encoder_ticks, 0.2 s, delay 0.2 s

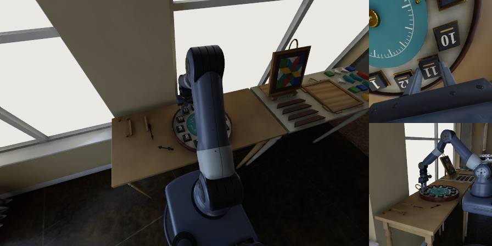R joints 6 53 76 0 51 -6, 574 -57 58, 0 0 -100, 1 100 0, 39. Torso joints 516. Base. Camera 10 131 734, 56 -18 -81, -30 -95 0
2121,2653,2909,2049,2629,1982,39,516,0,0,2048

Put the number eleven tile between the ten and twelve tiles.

2121,2665,2909,2049,2617,1982,0,516,0,0,2048
